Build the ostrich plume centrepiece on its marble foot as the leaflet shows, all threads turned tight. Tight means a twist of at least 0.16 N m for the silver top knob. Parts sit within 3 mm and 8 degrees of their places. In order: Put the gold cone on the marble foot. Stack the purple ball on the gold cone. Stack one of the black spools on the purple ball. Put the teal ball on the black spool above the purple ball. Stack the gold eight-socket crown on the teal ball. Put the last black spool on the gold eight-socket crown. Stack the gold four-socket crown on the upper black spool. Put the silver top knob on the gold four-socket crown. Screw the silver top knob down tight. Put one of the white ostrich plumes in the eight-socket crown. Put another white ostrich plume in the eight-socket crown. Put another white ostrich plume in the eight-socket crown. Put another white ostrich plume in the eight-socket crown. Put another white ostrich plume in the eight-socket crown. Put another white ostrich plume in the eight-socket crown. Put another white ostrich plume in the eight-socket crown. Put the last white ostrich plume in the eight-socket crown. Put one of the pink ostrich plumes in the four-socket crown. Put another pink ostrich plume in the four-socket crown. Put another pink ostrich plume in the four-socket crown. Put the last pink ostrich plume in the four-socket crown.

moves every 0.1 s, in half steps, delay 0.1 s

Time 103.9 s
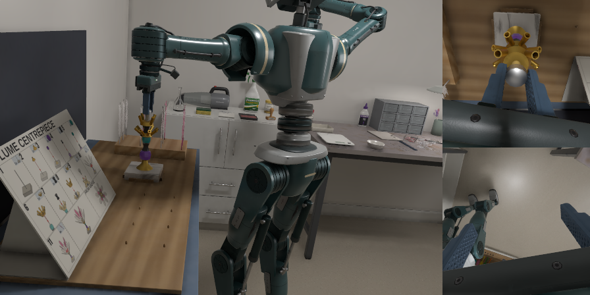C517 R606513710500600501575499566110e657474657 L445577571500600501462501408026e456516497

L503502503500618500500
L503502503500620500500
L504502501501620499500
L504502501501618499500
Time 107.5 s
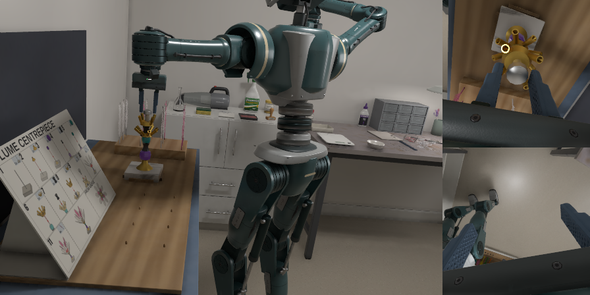C517 R606513710500600501575499566110e657474657 L445576571500600502405501468034e456517496

L500500500500382500500e500496500
L501500499500382500500
L500500500500380500500
L500500500500382500500
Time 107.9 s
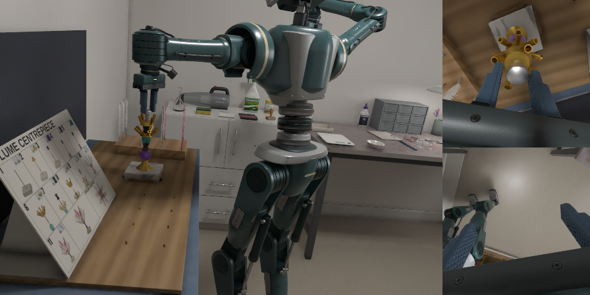C517 R606513710500600501575499566110e657474657 L445576571500600501466501406034e456516497

L499500501500382500500
L500500500501382499500e499508501
L500502500501382499500
L500504500500382500500
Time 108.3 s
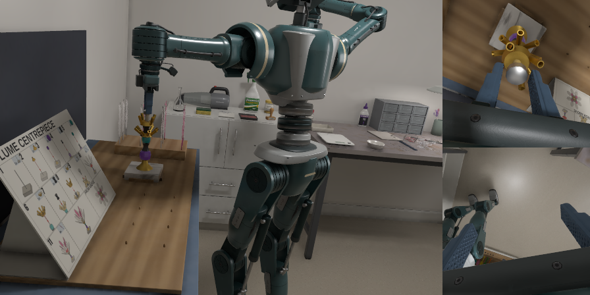C517 R606513710500600501575499566110e657473657 L445576572500600502551501414034e456517496

L500506500499382499500
Re499500499 L500506500499390499466e499492501
L500504500500430500500
L500500500500474500500
